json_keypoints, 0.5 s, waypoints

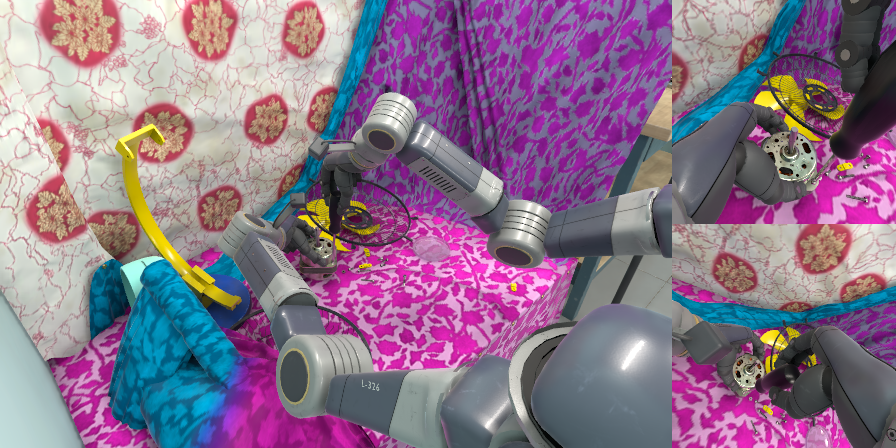R 624 -33 191, 4 7 -100, 97 -26 2, 21, tips 16 29 124, 24 65 125, 6 65 125, -9 41 58, -21 40 52. L 675 -16 61, -28 -58 -76, -90 43 0, 68, tips 15 -6 125, 23 -88 125, 6 -89 126, -11 -43 56, -22 -42 51. Camera 73 441 675, 61 -52 -59, -66 -75 -2
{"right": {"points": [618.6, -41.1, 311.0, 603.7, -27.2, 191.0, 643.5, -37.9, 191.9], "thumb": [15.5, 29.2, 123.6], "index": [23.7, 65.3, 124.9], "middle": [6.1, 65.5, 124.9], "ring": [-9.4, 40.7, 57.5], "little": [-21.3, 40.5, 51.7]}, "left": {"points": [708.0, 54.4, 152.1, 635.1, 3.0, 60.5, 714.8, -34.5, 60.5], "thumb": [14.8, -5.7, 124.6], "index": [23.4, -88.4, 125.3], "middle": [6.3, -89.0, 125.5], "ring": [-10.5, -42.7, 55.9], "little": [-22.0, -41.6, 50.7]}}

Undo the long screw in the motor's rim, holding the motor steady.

{"right": {"points": [629.9, -24.3, 310.0, 620.6, -33.5, 190.0, 638.5, -14.5, 190.0], "thumb": [16.7, 46.2, 118.6], "index": [22.7, 57.8, 122.9], "middle": [6.2, 57.0, 121.9], "ring": [-10.0, 42.2, 56.1], "little": [-21.1, 41.0, 51.2]}, "left": {"points": [708.2, 54.7, 152.1, 641.9, 0.1, 60.5, 708.2, -31.1, 60.5], "thumb": [17.1, -48.6, 115.6], "index": [22.6, -68.3, 124.4], "middle": [6.1, -66.0, 120.5], "ring": [-10.8, -42.9, 55.8], "little": [-21.2, -40.8, 51.4]}}
